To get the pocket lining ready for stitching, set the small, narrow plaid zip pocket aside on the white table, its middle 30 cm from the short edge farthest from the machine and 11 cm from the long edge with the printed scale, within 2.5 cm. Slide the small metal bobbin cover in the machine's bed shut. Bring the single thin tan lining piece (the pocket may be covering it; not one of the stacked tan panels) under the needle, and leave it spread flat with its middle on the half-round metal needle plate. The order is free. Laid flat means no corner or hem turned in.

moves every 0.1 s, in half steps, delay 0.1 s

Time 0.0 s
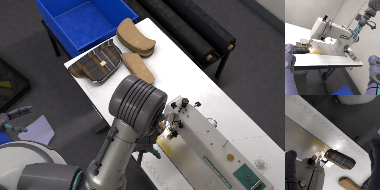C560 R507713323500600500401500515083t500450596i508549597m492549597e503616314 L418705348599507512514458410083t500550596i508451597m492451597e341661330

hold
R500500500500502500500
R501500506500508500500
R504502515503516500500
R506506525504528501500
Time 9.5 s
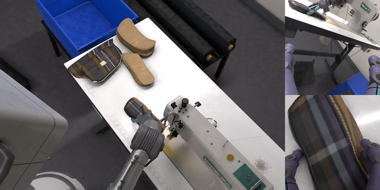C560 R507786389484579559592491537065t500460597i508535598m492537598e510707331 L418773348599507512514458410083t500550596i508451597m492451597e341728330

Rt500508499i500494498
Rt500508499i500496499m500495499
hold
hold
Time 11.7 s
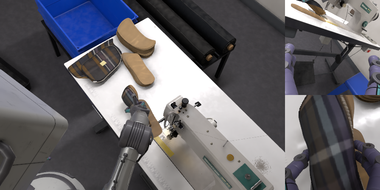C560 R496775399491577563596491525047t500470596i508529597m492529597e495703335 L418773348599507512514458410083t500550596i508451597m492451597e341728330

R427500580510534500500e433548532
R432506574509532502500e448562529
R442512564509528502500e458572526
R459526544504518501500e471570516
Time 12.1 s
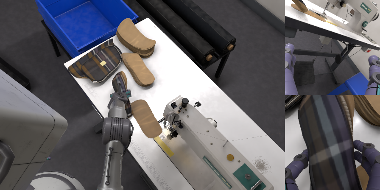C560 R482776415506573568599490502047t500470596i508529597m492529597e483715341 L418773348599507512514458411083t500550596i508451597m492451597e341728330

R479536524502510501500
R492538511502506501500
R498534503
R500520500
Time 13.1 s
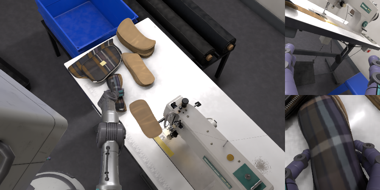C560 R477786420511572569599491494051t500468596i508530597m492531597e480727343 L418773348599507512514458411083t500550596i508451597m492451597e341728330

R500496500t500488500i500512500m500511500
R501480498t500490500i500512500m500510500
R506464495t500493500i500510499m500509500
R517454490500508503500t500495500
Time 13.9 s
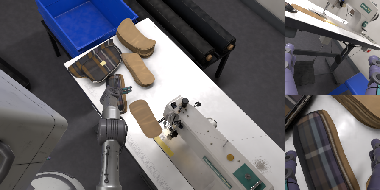C560 R485776417518572567598495479083t500450596i508550597m492550597e482716341 L418773348599507512514458410083t500550596i508451597m492451597e341728330

R554502488503538512500
R553502490503536510500
R554500491503536510500e507504500
R554500491502538511500
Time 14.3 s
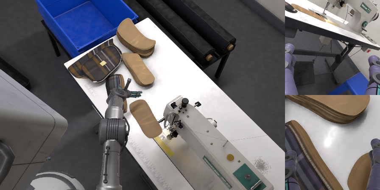C560 R497776415530572562588504454083t500450596i508550597m492549597e484716341 L418773348599507512514458410083t500550596i508451597m492451597e341728330

R553502490503538512500
R553502490504536511500
R553504490503536510500
R552512491501532508500
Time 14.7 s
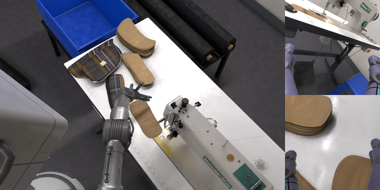C560 R508776413540574555572512432083t500450596i508550597m492549597e488718341 L418773348599507512514458410083t500550596i508451597m492451597e341728330

R546522492501528508500
R532530494501518506500
R518530496
R508518499
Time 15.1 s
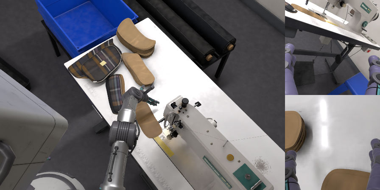C560 R517782412545576548558516420083t500450596i508550597m492549597e491724342 L418773348599507512514458411083t500550596i508451597m492451597e341728330

R503506500
hold
hold
R500500500
R500504500
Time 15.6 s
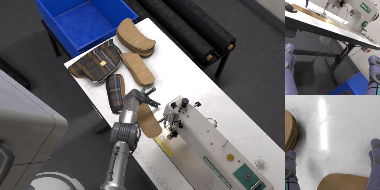C560 R517783412545576548559516420083t500450596i508550597m492549597e492725342 L418773348599507512514458410083t500550596i508451597m492451597e341728330

R501508498
R501508498
R501508498
R501510498
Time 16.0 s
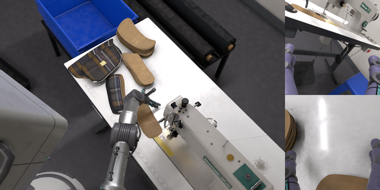C560 R517784411545575548559515421083t500450596i508550597m492550597e492726342 L418773348599507512514458410083t500550596i508451597m492451597e341728330

R500500500
hold
hold
hold
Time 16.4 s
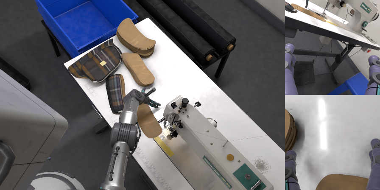C560 R517784412545576548559515420083t500450596i508550597m492550597e492726342 L418773348599507512514458411083t500550596i508451597m492451597e341728330

hold
hold
R508500489
R517500478
R522500471
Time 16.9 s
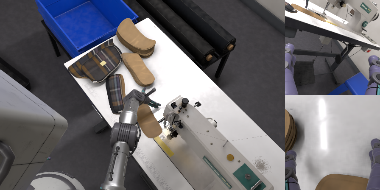C560 R519784410545576548559515420083t500450596i508550597m492549597e492723342 L418773348599507512514458410083t500550596i508451597m492451597e341728330

R522500471502502501500
R520502473
R519502474m500505498
R514504481
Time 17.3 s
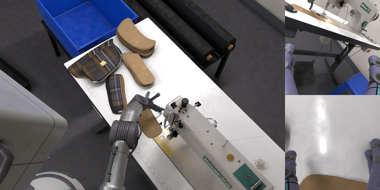C560 R523784404545576548558516420083t500450596i508550597m492543599e492717341 L418773348599507512514458410083t500550596i508451597m492451597e341728330

R511504488m500508497
R507504490m500510496
R509502492m500511496
R508502493m500512495
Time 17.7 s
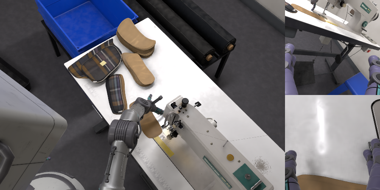C560 R524784402545576548558516420083t500450596i508550597m492543599e492716341 L418773348599507512514458410083t500550596i508451597m492451597e341728330

R508502493m500512495
R506502492m500511495
R506502492
Rm500508496
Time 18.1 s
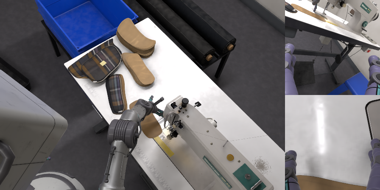C560 R526784400545576548558516420083t500450596i508550597m492549597e491715340 L418773348599507512514458411083t500550596i508451597m492451597e341728330

hold
Rm500510495
hold
R501500498
R495488504
R482476511503504500500m500511495
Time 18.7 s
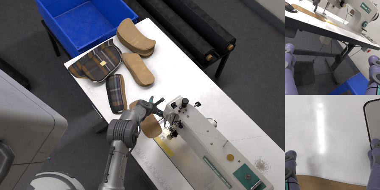C560 R525783400545576548558516420083t500450596i508550597m492551596e491715340 L418773348599507512514458411083t500550596i508451597m492451597e341728330

R458476516508516503500m500505498
R437486517512528507500m500495502
R427496517514534508500m500492504
R425498516515534506500m500493503
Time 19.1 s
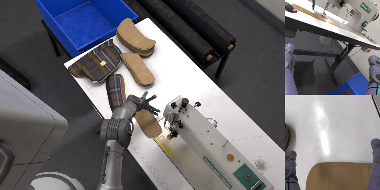C560 R514780404550574545542524413083t500450596i508550597m492553595e483715341 L418773348599507512514458411083t500550596i508451597m492451597e341728330

R425498516515534506500
R429498514514534508500
R442498511512528507500e482526504
R457498507509520504500e495522504
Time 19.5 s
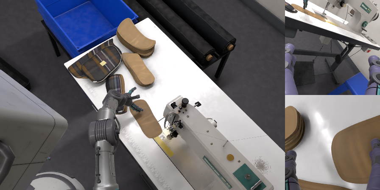C560 R499780407557572540520535408083t500450596i508550597m492550597e475720342 L418773348599507512514458411083t500550596i508451597m492451597e341728330

R479498504
R493500502
R500500500500500500500
hold
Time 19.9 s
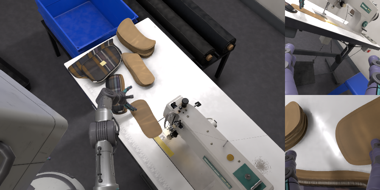C560 R497780407558572539515537408083t500450596i508550597m492550597e475722342 L418773348599507512514458410083t500550596i508451597m492451597e341728330

Rm500495500
Rm500492502
Rm500486503
Rm500485502
Rm500487501
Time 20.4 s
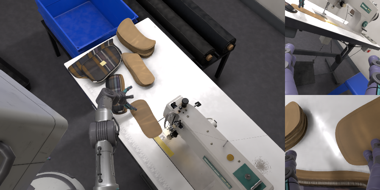C560 R497780407558572539515537408082t500450596i508550597m492538599e475722342 L418773348599507512514458410083t500550596i508451597m492451597e341728330

Rm500490499
Rm500492498
Rm500493498
hold
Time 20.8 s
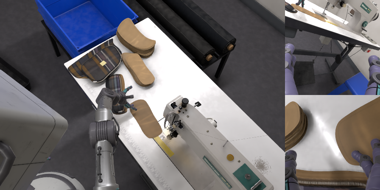C560 R497780407558572539515537408076t500450596i508550597m492525597e475722342 L418773348599507512514458410083t500550596i508451597m492451597e341728330

hold
hold
R500512500
R499524502497500500500
R499524502
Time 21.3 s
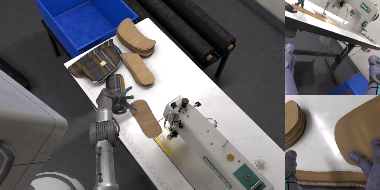C560 R496783408558572538515536408075t500450596i508550597m492524597e475724342 L418773348599507512514458411083t500550596i508451597m492451597e341728330

R500516497
R496508485
R491504468500498500500e490462497
R489504454500490500500e492442491
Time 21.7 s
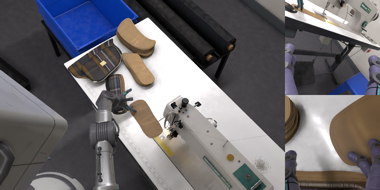C560 R496784404558572538516536408073t500450596i508546598m492522597e474722342 L418773348599507512514458411083t500550596i508451597m492451597e341728330

R489504444502482501500e488436486
R494504438502474501500e484436481
R501504436502470501500e486444479
R509504434499468502500e499452482
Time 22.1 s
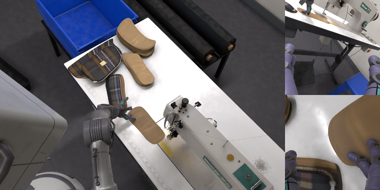C560 R494784391550571550535536414072t500450596i508545599m492522597e472709338 L418773348599507512514458410083t500550596i508451597m492451597e341728330

R517504435497468500500e537458488
R521504438499468502500e574464491
R523504442500466503500
R530502447500466503500
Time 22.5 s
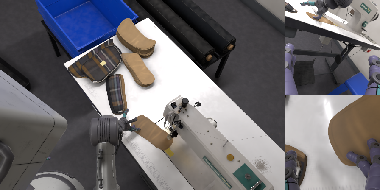C560 R498784380538572558552535422072t500450596i508545599m492522597e483701336 L418773348599507512514458410083t500550596i508451597m492451597e341728330

R535502456500464503500
R540502470502464504500
R543502480500464503500
R543504493500464503500
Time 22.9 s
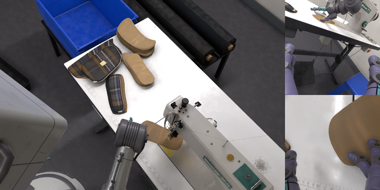C560 R506784373521572566570536438073t500450596i508546598m492522597e502699331 L418773348599507512514458410083t500550596i508451597m492451597e341728330

R543504503500466503500
R537504510500476500500
R527504518500488500500
R515504514
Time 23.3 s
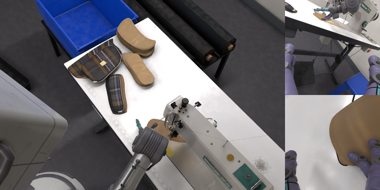C560 R513784376510572569580535452073t500450596i508547598m492523597e513701326 L418773348599507512514458410083t500550596i508451597m492451597e341728330

hold
hold
hold
R500498500
R500490500
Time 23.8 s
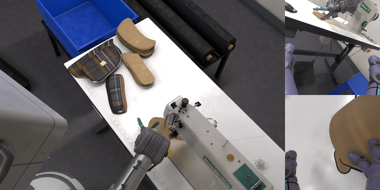C560 R514784376510572569580535451074t500450596i508547598m492523597e513701325 L418773348599507512514458410083t500550596i508451597m492451597e341728330

R493478500
R480468497
R457456497
R438446496
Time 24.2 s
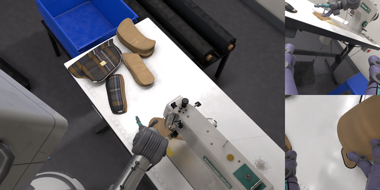C560 R509777376509572569580536452075t500450596i508549597m492523597e509696324 L418773348599507512514458410083t500550596i508451597m492451597e341728330

R428442496e426444489
R429444494e422448484
R445456496e438462483
R464470498e460476487
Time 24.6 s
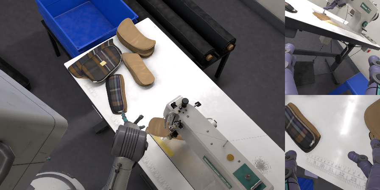C560 R495766375509572569580536451075t500450596i508549597m492523597e494685321 L418773348599507512514458410083t500550596i508451597m492451597e341728330

R482486497e480488493
R494496498e494496498
hold
hold
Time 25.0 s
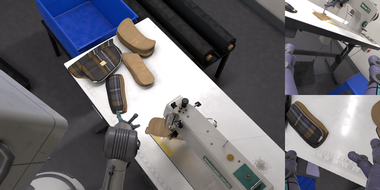C560 R493764375509572569580536451075t500450596i508549597m492523597e492684320 L418773348599507512514458410083t500550596i508451597m492451597e341728330

hold
hold
hold
hold
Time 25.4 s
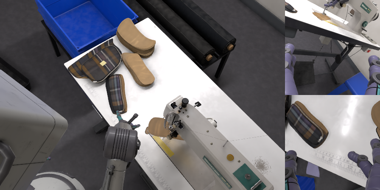C560 R493764375509572569580536451075t500450596i508549597m492523597e492684320 L418773348599507512514458410083t500550596i508451597m492451597e341728330

hold
hold
hold
hold
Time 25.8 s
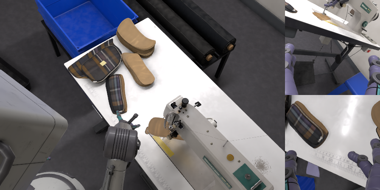C560 R493764375509572569580536451075t500450596i508549597m492523597e492684320 L418773348599507512514458410083t500550596i508451597m492451597e341728330

done
